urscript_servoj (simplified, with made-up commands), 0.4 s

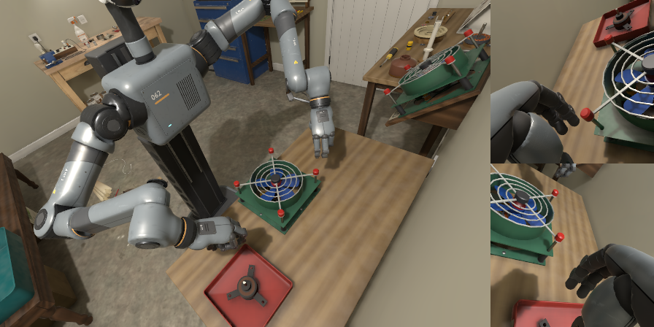R joints 4 64 -2 126 80 -71 -18, 491 -269 176, 1 0 -100, 61 79 0, 50, tips 17 14 123, 27 80 124, 6 80 125, -13 40 66. L joints 103 76 -119 118 100 -20 -2, 556 163 162, 1 0 -100, -59 81 -1, 49, tips 17 -14 124, 27 -80 125, 6 -80 124, -13 -41 66. Torso joints 658. Base. Camera 773 -376 731, -51 47 -72, 80 57 -20
right: servoj([0.0738, 1.1091, -0.0413, 2.1914, 1.3910, -1.2381, -0.3071])
right: rq_move(122)
right: set_thumb([0.017, 0.014, 0.123])
right: set_index([0.027, 0.080, 0.124])
right: set_middle([0.006, 0.080, 0.125])
right: set_ring([-0.013, 0.040, 0.066])
left: servoj([1.7959, 1.3335, -2.0741, 2.0601, 1.7411, -0.3439, -0.0406])
left: rq_move(124)
left: set_thumb([0.017, -0.014, 0.124])
left: set_index([0.027, -0.080, 0.125])
left: set_middle([0.006, -0.080, 0.124])
left: set_ring([-0.013, -0.041, 0.066])
set_torso([0.658])
set_base([0.000, 0.000, 0.0000])

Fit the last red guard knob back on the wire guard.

right: servoj([0.0755, 1.1099, -0.0410, 2.1912, 1.3916, -1.2394, -0.3062])
right: set_index([0.026, 0.080, 0.124])
right: set_middle([0.006, 0.081, 0.125])
right: set_ring([-0.013, 0.040, 0.067])
left: servoj([1.6575, 1.6122, -1.8796, 2.0274, 2.2142, -0.6241, -0.7850])
left: rq_move(121)
left: set_thumb([0.017, -0.014, 0.123])
left: set_ring([-0.013, -0.040, 0.066])
set_base([0.000, 0.000, 0.0002])
